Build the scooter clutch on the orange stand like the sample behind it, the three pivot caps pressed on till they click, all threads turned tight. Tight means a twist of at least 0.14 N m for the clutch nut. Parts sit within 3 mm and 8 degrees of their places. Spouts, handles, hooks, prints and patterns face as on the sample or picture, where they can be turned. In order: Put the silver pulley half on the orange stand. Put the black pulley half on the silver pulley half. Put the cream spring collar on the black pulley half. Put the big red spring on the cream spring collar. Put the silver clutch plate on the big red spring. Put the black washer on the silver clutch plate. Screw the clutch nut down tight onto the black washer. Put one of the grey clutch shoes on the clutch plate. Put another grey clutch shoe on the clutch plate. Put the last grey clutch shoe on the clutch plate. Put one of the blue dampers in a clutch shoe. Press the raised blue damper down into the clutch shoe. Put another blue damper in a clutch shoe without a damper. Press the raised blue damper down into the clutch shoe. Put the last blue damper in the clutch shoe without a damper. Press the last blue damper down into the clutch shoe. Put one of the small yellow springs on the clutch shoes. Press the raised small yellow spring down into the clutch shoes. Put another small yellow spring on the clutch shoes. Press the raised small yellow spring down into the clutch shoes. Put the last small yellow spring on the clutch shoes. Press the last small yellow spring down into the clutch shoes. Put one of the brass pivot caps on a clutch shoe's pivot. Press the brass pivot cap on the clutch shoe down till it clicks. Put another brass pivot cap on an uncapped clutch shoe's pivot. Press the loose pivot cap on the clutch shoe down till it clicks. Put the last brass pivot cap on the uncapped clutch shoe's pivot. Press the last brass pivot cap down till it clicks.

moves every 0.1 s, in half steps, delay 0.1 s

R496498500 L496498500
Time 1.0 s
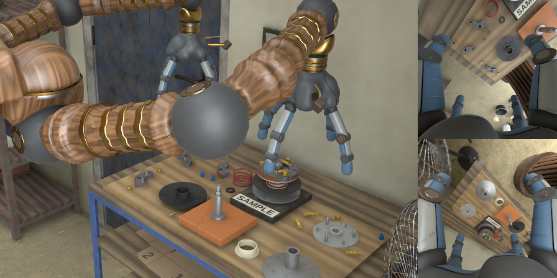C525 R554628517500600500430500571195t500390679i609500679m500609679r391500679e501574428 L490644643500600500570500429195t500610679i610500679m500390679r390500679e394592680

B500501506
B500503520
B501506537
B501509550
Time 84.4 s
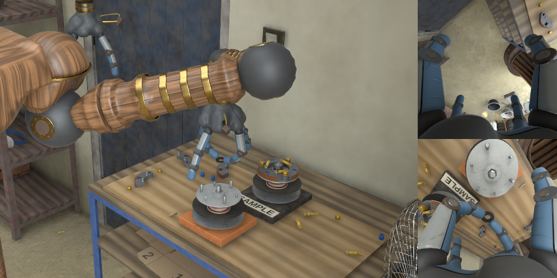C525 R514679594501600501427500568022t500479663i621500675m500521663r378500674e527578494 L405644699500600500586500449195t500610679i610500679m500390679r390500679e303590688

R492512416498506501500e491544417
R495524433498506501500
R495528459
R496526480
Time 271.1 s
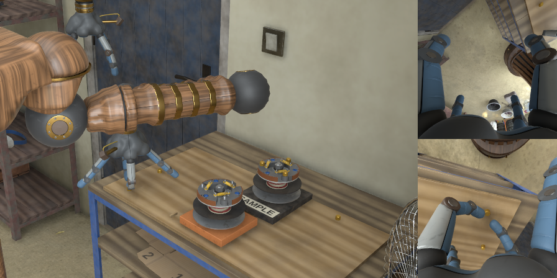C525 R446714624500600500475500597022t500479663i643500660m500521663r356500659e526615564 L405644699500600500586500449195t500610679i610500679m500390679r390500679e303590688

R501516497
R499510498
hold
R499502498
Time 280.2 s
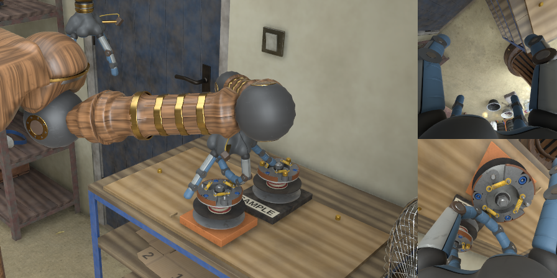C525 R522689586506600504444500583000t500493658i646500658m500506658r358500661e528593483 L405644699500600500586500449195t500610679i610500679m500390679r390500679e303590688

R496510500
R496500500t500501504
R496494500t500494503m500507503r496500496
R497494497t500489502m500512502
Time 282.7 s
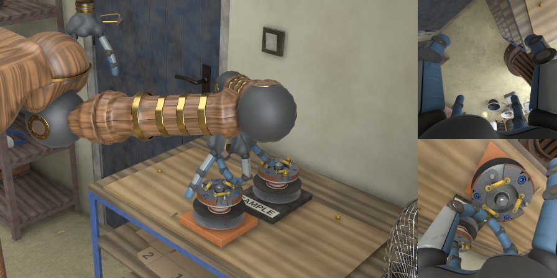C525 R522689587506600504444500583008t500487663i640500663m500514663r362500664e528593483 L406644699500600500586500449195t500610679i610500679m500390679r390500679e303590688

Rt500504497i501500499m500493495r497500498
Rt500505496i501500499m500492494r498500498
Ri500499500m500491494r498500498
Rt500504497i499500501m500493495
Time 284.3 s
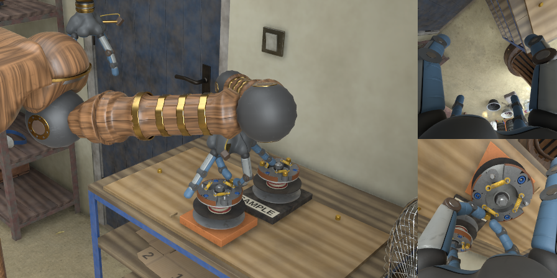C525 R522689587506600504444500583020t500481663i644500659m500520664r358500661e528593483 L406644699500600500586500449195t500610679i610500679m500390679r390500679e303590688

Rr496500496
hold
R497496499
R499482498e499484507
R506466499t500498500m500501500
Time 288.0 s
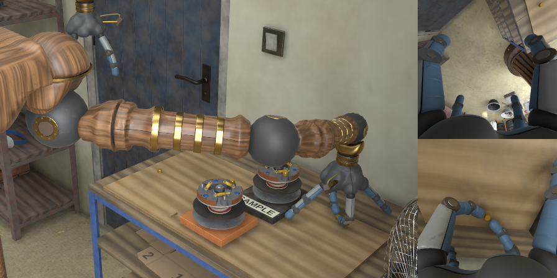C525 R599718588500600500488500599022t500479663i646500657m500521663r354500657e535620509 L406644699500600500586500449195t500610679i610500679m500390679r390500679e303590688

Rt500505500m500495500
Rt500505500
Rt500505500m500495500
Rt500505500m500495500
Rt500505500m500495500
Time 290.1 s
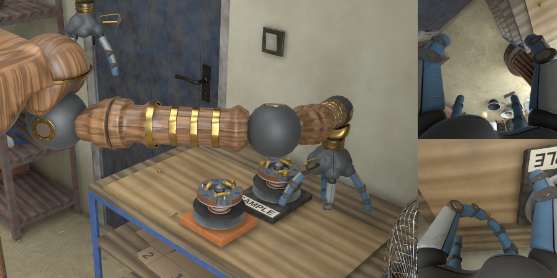C525 R583702583501600500520500598008t500487663i617500677m499514663r384500677e532605492 L405644699500600500586500449195t500610679i610500679m500390679r390500679e303590688

R398456474501556502500e482452453
R398458474499556503500e482454458
R397460472500556504500m502476479e481458460
R397464472502558504500e478456464
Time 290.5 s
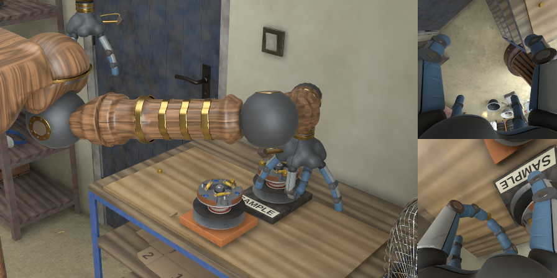C525 R561692578501600500559500581007t500487663i616500677m498514663r385500677e527594480 L406644699500600500586500449195t500610679i610500679m500390679r390500679e303590688

R395466473501558502500
R392468472499558503500
R392472472499558503500
R395478473501558502500e477462477
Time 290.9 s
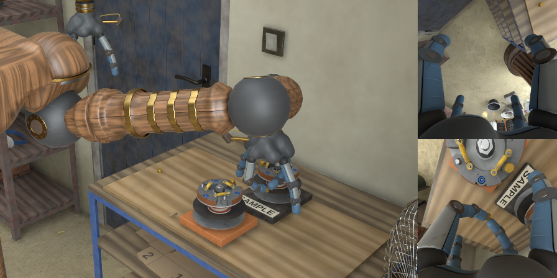C525 R538686572501600499588499547007t500487663i616500677m498514663r385500677e521584472 L406644699500600500586500449195t500610679i610500679m500390679r390500679e303590688

R402488474502554504500e480468483
R414496478502546504500
R442508486501532502500
R466516491499518503500m504476478
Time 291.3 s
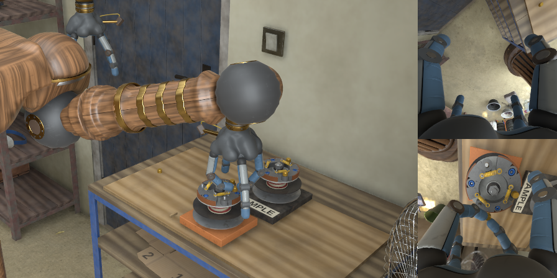C525 R519684567501600500599499511007t500487663i616500677m498514663r385500677e517578468 L405644699500600500586500449195t500610679i610500679m500390679r390500679e303590688

R483512496
Rt500514489i499500500m504478481r500500501
R497498499t500510492i497500501m504483486r502500501
Rt500507494m504487490r503500502
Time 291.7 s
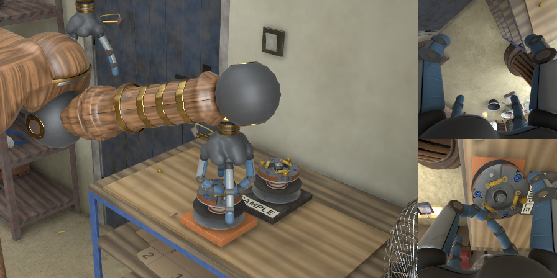C525 R516686566500600500600500506007t500487663i615500677m499514663r384500677e518579468 L406644699500600500586500449195t500610679i610500679m500390679r390500679e303590688

Ri499500500r502500501
R497500499i501500500m501487490r499500500
R497504497i502500499
R495506498
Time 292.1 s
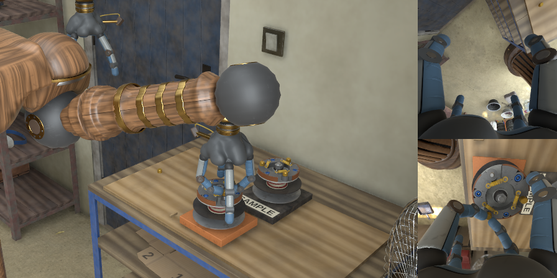C525 R516687566500600500600501507008t500487663i614500678m502514663r386500678e518580468 L406644699500600500586500449195t500610679i610500679m500390679r390500679e303590688

R496508500m498488490
R497508499501500497500m498487490
R497506499t500510492m499484488
R497502499500500500500t500511491m500482486
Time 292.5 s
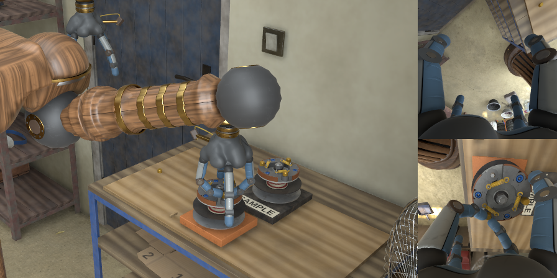C525 R516688566500600500600500506008t500487663i617500676m500514663r385500678e518581468 L406644699500600500586500449195t500610679i610500679m500390679r390500679e303590688

Rt500513489m501480483
Rt500514488m501478481
Rt500511491m501482486
Rt500509493m501486489
Rt500503498i499500500m500495497
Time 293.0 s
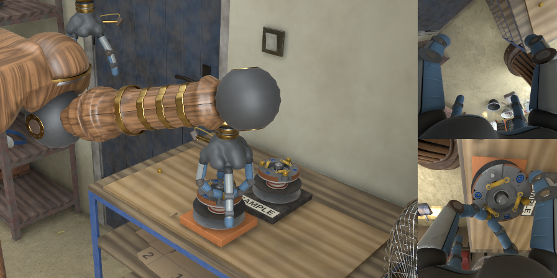C525 R516689566500600501600500506008t500487663i617500676m500514663r385500678e518581467 L406644699500600500586500449195t500610679i610500679m500390679r390500679e303590688

Rt500499500i500499500m500501500
Rt500498500i500500501
Rt500497500i500500501m500502500
Rt500497500m500503500
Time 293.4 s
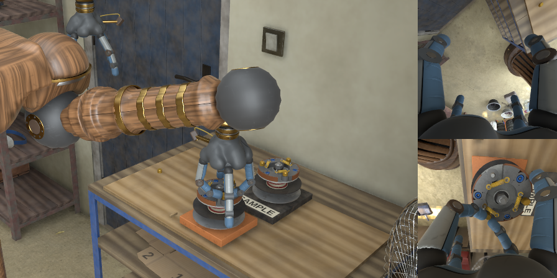C525 R516689566500600500600500506011t500485663i619500676m500515663r385500678e518581468 L406644699500600500586500449195t500610679i610500679m500390679r390500679e303590688

Rt500495500i503500498m500505500r494500497
Ri516500490r483500491
Ri523500485r479500488
Ri517500489m500501500r480500487
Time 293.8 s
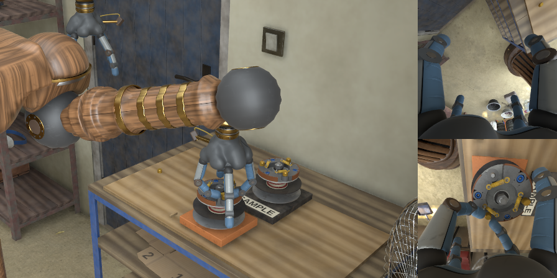C525 R516689566500600500600500506020t500480664i631500668m500519663r371500670e518581468 L406644699500600500586500449195t500610679i610500679m500390679r390500679e303590688

Ri512500491r486500490
R497496499t500501499i507500494r490500492
R497492499i506500495r494500495
R497490499r497500497
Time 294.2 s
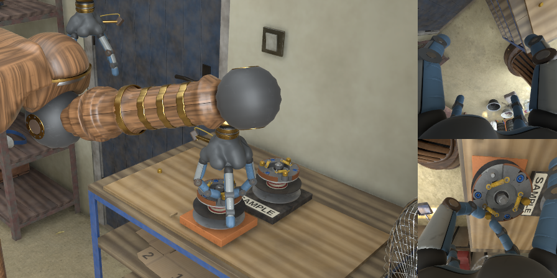C525 R516688566500600500600500506020t500480663i644500659m500520663r356500660e518581468 L406644699500600500586500449195t500610679i610500679m500390679r390500679e303590688

R496488500t500503500m500497500r498500498
Rt500505500m500495500
R497494499t500505500m500495499
Rt500505500m500494499
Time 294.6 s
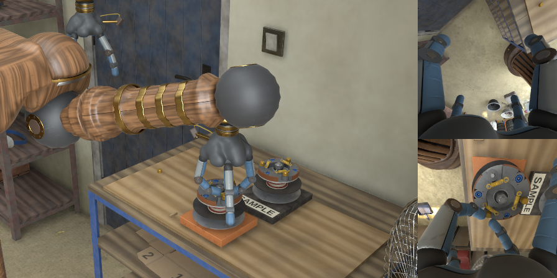C525 R516687566500600500600500506011t500485663i646500658m500516663r357500660e518580467 L406644699500600500586500449195t500610679i610500679m500390679r390500679e303590688

Rt500505500m500495500
R497502499t500505500m500495500
R497506499t500505500m500495500
R497510499t500505500m500495500e507502512
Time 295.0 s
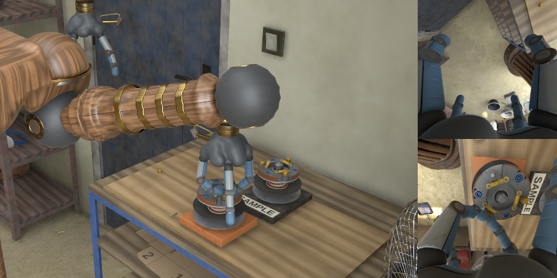C525 R516687566500600500600500506001t500490663i646500658m500511663r357500660e518580467 L406644699500600500586500449195t500610679i610500679m500390679r390500679e303590688

R497514499t500502499m500497498
R497520499t500507494i495500504m500487490r501500500
R497526499t500514488i492500506m500478481r504500503
R497528499t500517486i492500506m500473476r507500505
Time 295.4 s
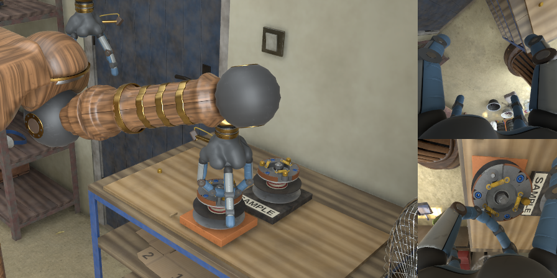C525 R516689566500600500600500507000t500494659i642500661m500507659r361500664e518581468 L405644699500600500586500449195t500610679i610500679m500390679r390500679e303590688

R500530500t500516488i492500506m500475479r506500505
Ri492500506r504500503
Rt500497505i509500493m500503505r486500489
Rt500500505m500500505
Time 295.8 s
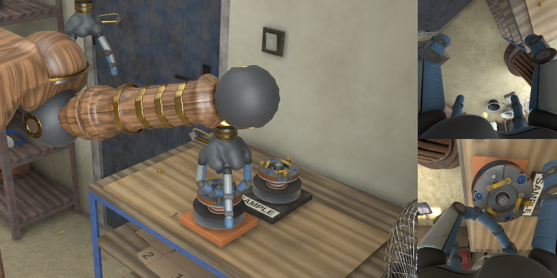C525 R516689566501600500600499507000t500494658i635500666m500507657r366500668e519581468 L405644699500600500586500449195t500610679i610500679m500390679r390500679e303590688

hold
Rt500500506m500501506
R500518500t500500505i501500499
R502508499
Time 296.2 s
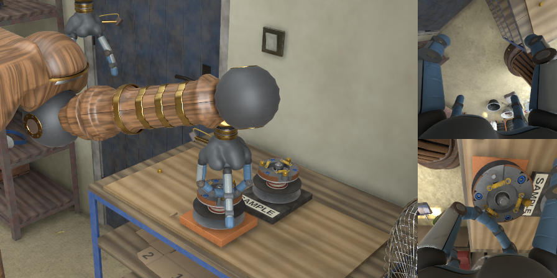C525 R516689566501600500600499507000t500494658i646500657m500508658r356500660e519581468 L405644699500600500586500449195t500610679i610500679m500390679r390500679e303590688

R500500500m500500504
R500494500t500492503m500505503
R497492499t500485502m500510501
R497492499t500487501m500510501
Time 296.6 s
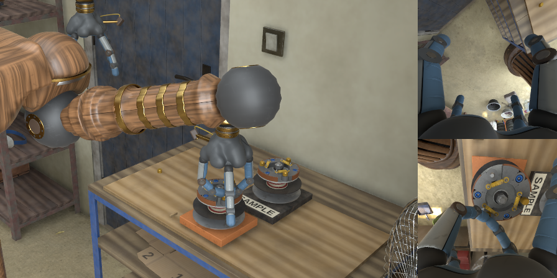C525 R516688566500600500600500507006t500487663i646500657m500512662r356500659e518580468 L406644699500600500586500449195t500610679i610500679m500390679r390500679e303590688

Rt500493500
Rt500499500
R496502500m500501500
R497506499
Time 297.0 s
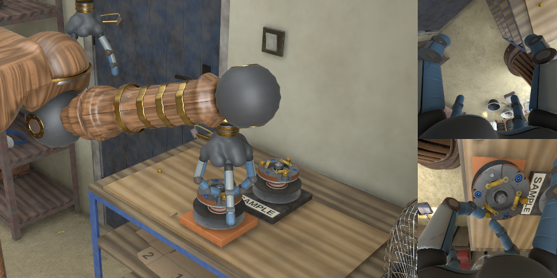C525 R516687566500600500600500506020t500480663i646500657m500519663r356500659e518580468 L405644699500600500586500449195t500610679i610500679m500390679r390500679e303590688

R497506499
R497506499
R497504499
R497502499
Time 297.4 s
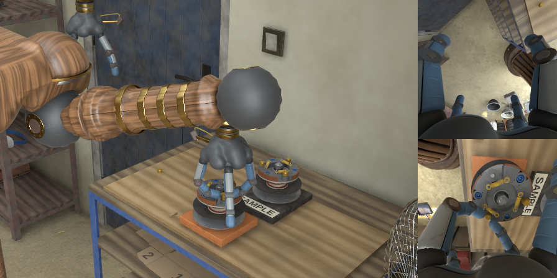C525 R516689566500600500600500507019t500480663i646500657m500519663r356500659e518581468 L406644699500600500586500449195t500610679i610500679m500390679r390500679e303590688

hold
Rt500505500m500495500
hold
Rt500505500m500495500
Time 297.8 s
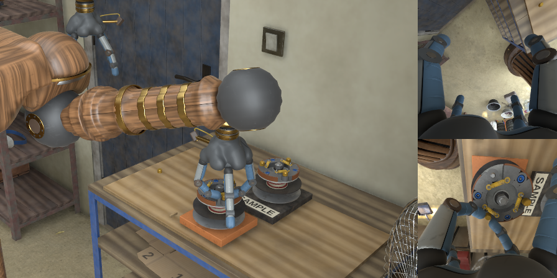C525 R516689566500600500600500507013t500484663i646500657m500516663r356500659e518581468 L406644699500600500586500449195t500610679i610500679m500390679r390500679e303590688

Rt500506500m500494500
Rt500505500m500499500
Rt500503497i500500501m500495496
Ri497500503m500494494r501500500
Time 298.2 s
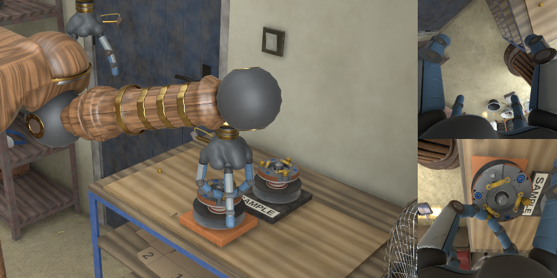C525 R516689566500600500600500506008t500487664i646500657m500515664r356500659e518581468 L406644699500600500586500449195t500610679i610500679m500390679r390500679e303590688

Rt500504496i495500505m500491495r501500501
Rt500505497i493500505r502500501
Rt500506497i496500504m500491495r500500499e502494510
R496496500t500507496i497500502m500491494r501500501
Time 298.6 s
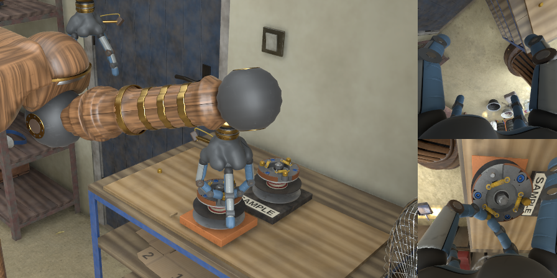C525 R516689566500600500600500506008t500486664i639500663m500514664r360500662e518581468 L406644699500600500586500449195t500610679i610500679m500390679r390500679e303590688

Rt500507495i496500503m500490493r506500504
R497496499m500489492r507500505
Rt500508494i494500504m500488491r505500503
Rm500487491r504500503
